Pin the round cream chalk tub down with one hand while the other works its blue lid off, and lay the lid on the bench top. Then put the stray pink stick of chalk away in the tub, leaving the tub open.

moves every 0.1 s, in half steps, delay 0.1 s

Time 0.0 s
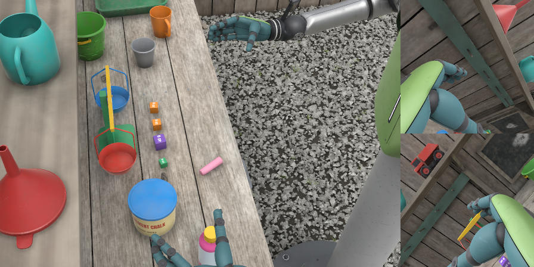C549 R522702520446493416417489555096t515488623i521606624m504606625r487607622l472604602e648698566 L497683362458493590591494542096t515512623i521394624m504394625r487393622l472396602e607733352

hold
Rt500499499i500502499
Rt500492497i500509496m500505498r500503499
Rt498484492i500516491m500514492r500510495l499505497
Rt499481488i500521486m500516489r500514491l499510493
Rt502484487i500518485m500515488r500519485l498517486
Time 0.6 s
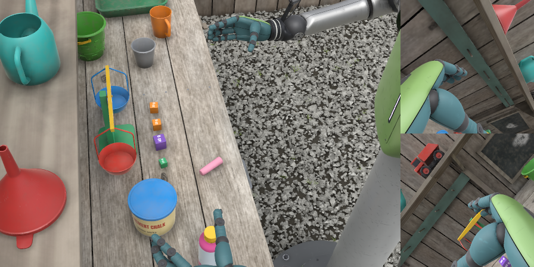C549 R522702520446493416417489555096t514480620i521612622m504612623r487610620l472605602e648698566 L497683362458493590591494542096t515512623i521394624m504394625r487393622l472396602e607733352

Rt502491491m500512490l499513488
Rt499496495r500509493
Rt498498498r500504497l500505495
Rt500499499l499504495
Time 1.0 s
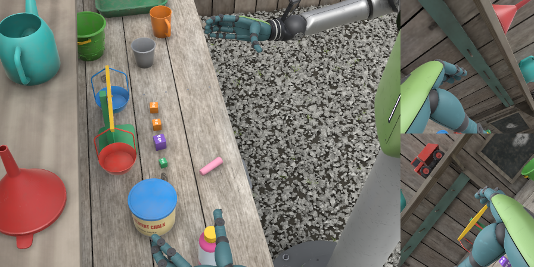C549 R522702520446493416417489555096t515464607i521629607m504629609r487629606l470621588e648698566 L497683362458493590591494542096t515512623i521394624m504394625r487393622l472396602e607733352

Lt500501499i500498499
Lt500508497i500491496m500495498r500498499
Lt499515492i500484491m500490494r500492495l499495497
Lt500520487i500479485m500481487r500485490l499489492
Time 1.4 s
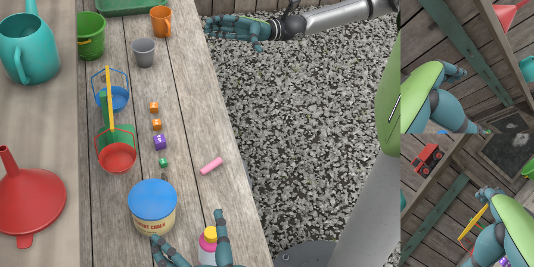C549 R522702520446493416417489555096t515464606i521630607m504630608r487631605l470624585e648698566 L497683362458493590591494542096t515514622i521394624m504393625r487393621l472396602e607733352

Lt501517487i500483488m500482486r500483488l498482484
Lt499510491i500490490l499487488
Lt500505494i500495494m500493494r500492494
Lm500497498r500494495l499496495
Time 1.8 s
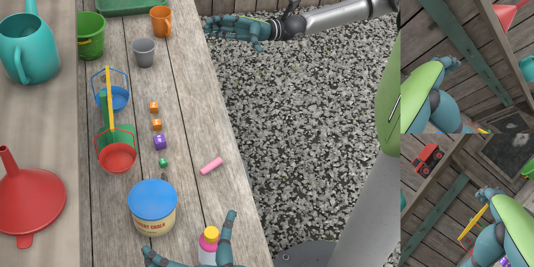C549 R522702520446493416417489555096t515464606i521630607m504630608r487631605l469624584e648698566 L497683362458493590591494542096t515535609i521372610m504373610r487375609l470379589e607733352

Lt501500499
Le514490475
Le533474439
Le543458415
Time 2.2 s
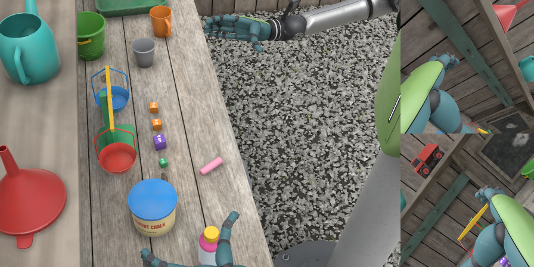C549 R522702520446493416417489555096t515464606i521630607m504630608r487631605l469624584e648698566 L497683362458493590591494542096t516536606i521370607m504370608r487369605l469376585e608733350

Le541448411
L500500500e535440413
Le531434416
Le524430424
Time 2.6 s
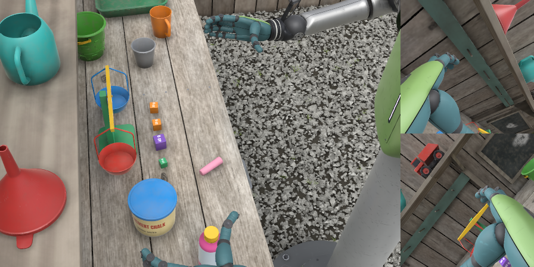C549 R522702520446493416417489555096t515464606i521630607m504630608r487631605l469624584e648698566 L497683363458493591591494542096t516536606i521370607m504370608r487369604l469376585e617722332

L500498500e518428429
Le511430439
Le506436448
Le501442458
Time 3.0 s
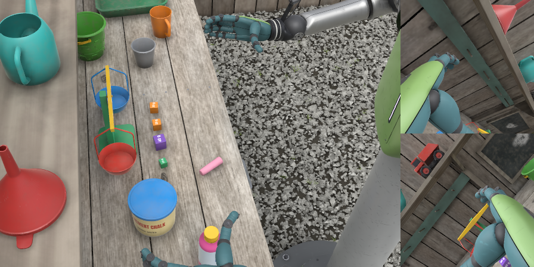C549 R522702520446493416417489555096t515464606i521630607m504630608r487631605l469624584e648698566 L497683362458493590591494542096t516536606i521370607m504370608r487369604l469376585e621707316

Le499450466
Le498460474
Le498466480
L497506512498496500500
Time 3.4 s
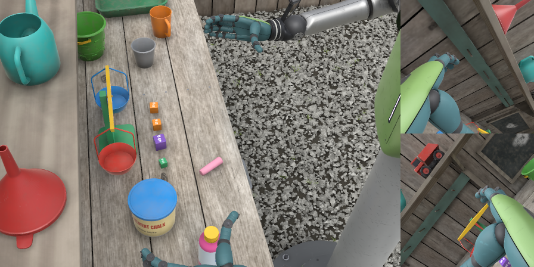C549 R522702520446493416417489555096t515464606i521630607m504630608r487631605l469624584e648698566 L497683362458493590591494542096t516536606i521370607m504370608r487369604l469376585e621696309

L492516527496490500500
L488528547494486500500
L485536565494480498500e434436468
L482540571494476498500e419462483
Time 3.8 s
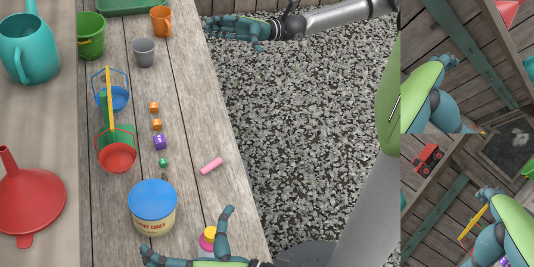C549 R522702520446493416417489555096t515464606i521630607m504630608r487631605l469624584e648698566 L495687368452496588588495548096t516536606i521370607m504370608r487369604l469376585e616687304

L482544569492476497500e429518510
L482544569492476497500e445572536
L481550581490474495500e447608562
L476558592488470495500
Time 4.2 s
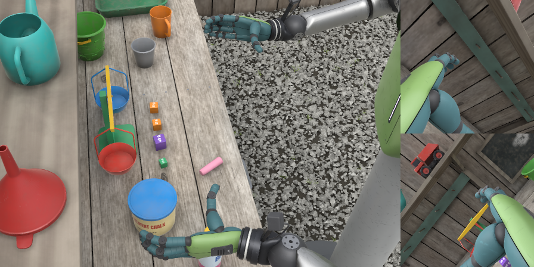C549 R522702520446493416417489555096t515464606i521630607m504630608r487631605l469624584e648698566 L491696382437500578578496563096t516536606i521370607m504370608r487369604l469376585e602690305

L476560596488470495500
L478558593490472495500
L479560585490476495500e477602629
L479562579492478497500e488582625
